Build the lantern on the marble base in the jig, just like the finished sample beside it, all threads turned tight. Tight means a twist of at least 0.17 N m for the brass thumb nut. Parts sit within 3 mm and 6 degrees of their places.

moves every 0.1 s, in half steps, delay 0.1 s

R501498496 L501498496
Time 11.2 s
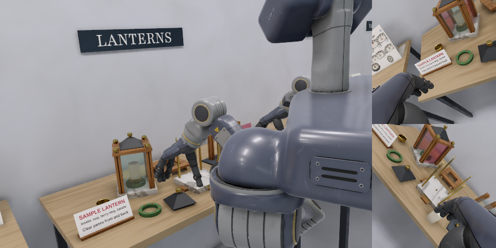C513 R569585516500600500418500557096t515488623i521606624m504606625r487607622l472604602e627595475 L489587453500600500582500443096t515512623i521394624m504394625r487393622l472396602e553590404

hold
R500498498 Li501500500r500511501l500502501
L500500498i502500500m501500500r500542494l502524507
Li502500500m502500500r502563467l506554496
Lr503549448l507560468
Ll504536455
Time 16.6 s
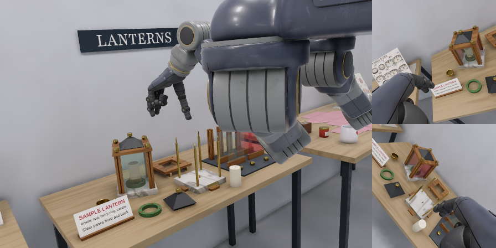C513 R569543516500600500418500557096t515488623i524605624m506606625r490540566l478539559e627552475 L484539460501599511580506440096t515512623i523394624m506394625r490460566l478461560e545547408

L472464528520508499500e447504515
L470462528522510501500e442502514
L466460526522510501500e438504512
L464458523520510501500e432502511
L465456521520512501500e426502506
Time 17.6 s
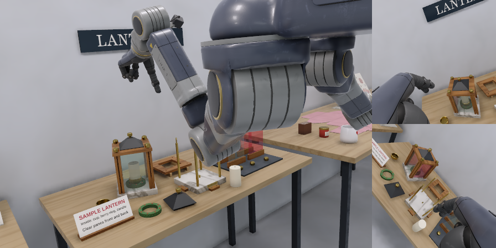C513 R569543516500600500418500557096t515488623i524605624m506606625r490540566l478539559e627552475 L466518475506590544566530431096t515512623i523394624m506394625r490460566l478461560e508548412

L467478491513520496500e410502467
L468486485509520493500e411502459
L467492477505518491500e412500452
L466498467503516490500e413500442
L464502457503516490500e418502432
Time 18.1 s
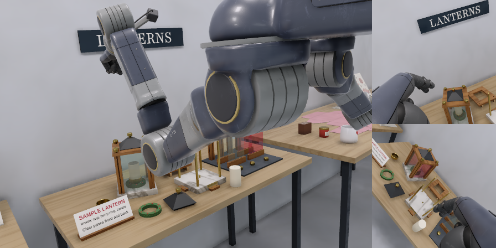C513 R569543516500600500418500557096t515488623i524605624m506606625r490540566l478539559e627553475 L457513473518585549555533423096t515512623i523394624m506394625r490460566l478461560e483548402

L459504446503514492500e424500425
L454502435501510496500e428496419
L452502427498506502500e435494416
L449502418497502510500e444492411
L448502410496500518500e451492404
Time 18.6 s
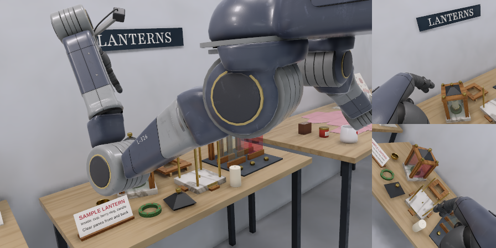C513 R569543516500600500418500557096t515488623i524605624m506606625r490540566l478539559e627553475 L445514458526584547548531418096t515512623i523394624m506394625r490460566l478461560e462548380

L451504404493498521500e459490402
L455510403489498521500e467488401
L459514403487498520500e475488400
L465518404485498520500e485490401
L473522405483498518500e493488402
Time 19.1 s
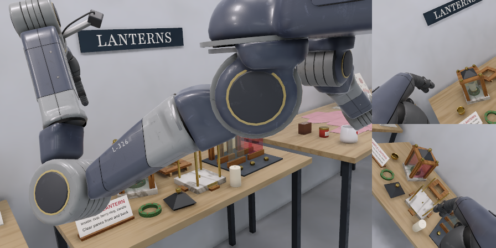C513 R569543516500600500418500557096t515488623i524605624m506606625r490540566l478539559e627553475 L431517433509591540543532416096t515512623i523394624m506394625r490460566l478461560e452545353

L479526406484498514500e501488401
L484530409484500512500e509490404
L492532412483500508500e516490411
L498532415483500506500e522490416
L501532419483500504500e525488423
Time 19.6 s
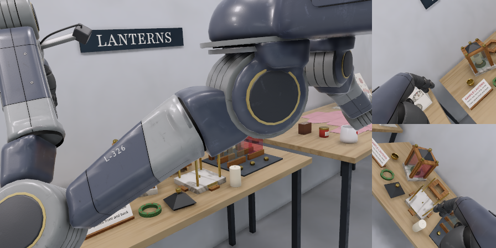C513 R569542516500600500418500557096t515488623i524605624m506606625r490540566l478539559e627552475 L425525407496597525540524412096t515512623i523394624m506394625r490460566l478461560e453543326

L504532424484500502500e528490427
L508532428486500500500e531490434
L511530433488500498500e532492440
L514528439488500498500e534490444
L514526445488500498500e533490452
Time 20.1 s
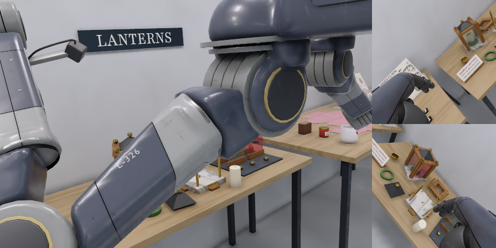C513 R569542516500600500418500557096t515488623i524605624m506606625r490540566l478539559e627553475 L426535386495599511540513409096t515512623i523394624m506394625r490460566l478461560e462540306

L515524450490500497500e532492458
L516522456493500495500e529494464
L515518462495500495500e526494469
L515516468494500497500e524494475
L514512474494500497500e519494480
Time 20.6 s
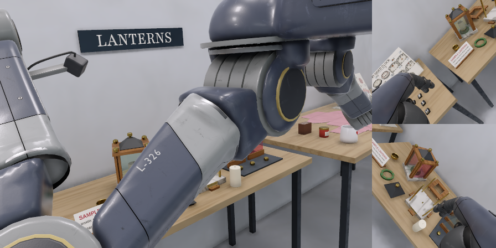C513 R569542516500600500418500557096t515488623i524605624m506606625r490540566l478539559e627553475 L430541373498600503540504408096t515512623i523394624m506394625r490460566l478461560e471539295

L511510479e516496486
L508508485498500498500e512498489
L505504491
L503500494
hold
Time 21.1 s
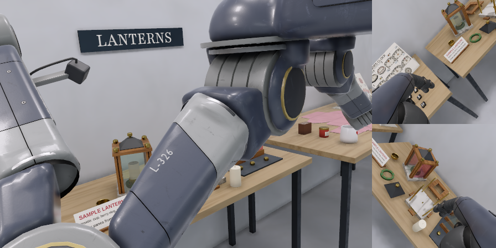C513 R569542516500600500418500557096t515488623i524605624m506606625r490540566l478539559e627553475 L433544368500600500540500408096t515512623i523394624m506394625r490460566l478461560e475538291

L502500498
hold
hold
hold
L502498498
L505498497
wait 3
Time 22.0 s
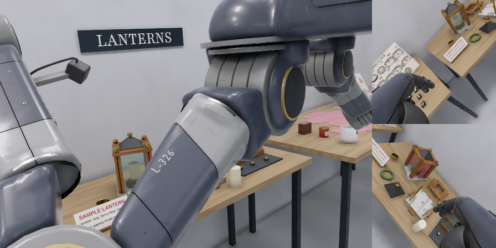C513 R569542516500600500418500557096t515488623i524605624m506606625r490540566l478539559e627553475 L433544368500600500540500408096t515512623i523394624m506394625r490460566l478461560e476538291

B502498498
B506493494
B513486489
B520479483
B525473478
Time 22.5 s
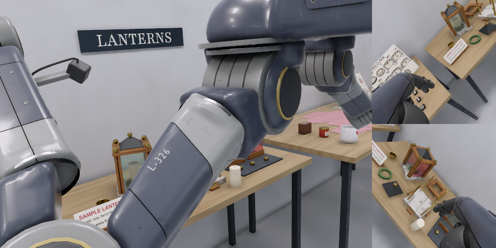C513 R571542519500600500419500558096t515488623i524605624m506606625r490540566l478539559e628552478 L432544372500600501539501408096t515512623i523394624m506394625r490460566l478461560e473538296

B530467473
B535462469
B538458466
B541455463
B543452461
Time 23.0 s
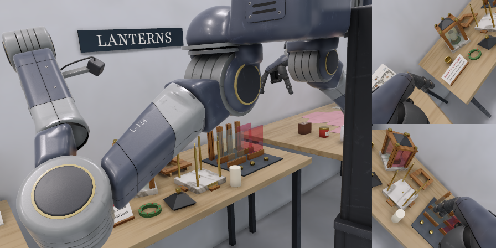C513 R583542544500600500426500567096t515488623i524605624m506606625r490540566l478539559e635553496 L430544414500600500528500404096t515512623i523394624m506394625r490460566l478461560e462538332

B544450459
B545450459
B545450459
B544451461
B541454463
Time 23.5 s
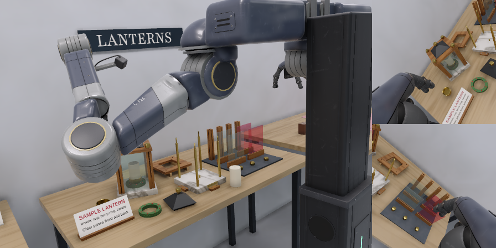C513 R606542576500600500437500578096t515488623i524605624m506606625r490540566l478539559e650552520 L434544472500600500513500401096t515512623i523394624m506394625r490460566l478461560e453538386

R503498496 B538458465
L501498494 B535462468
B531467473
B525472477
B519478482
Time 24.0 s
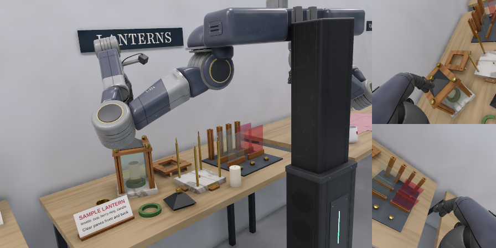C513 R628543600500600500447500585096t515488623i524605624m506606625r490540566l478539559e665553539 L445544518500600500500500400096t515512623i523394624m506394625r490460566l478461560e453538430

B514485488
B508492493
hold
hold
hold
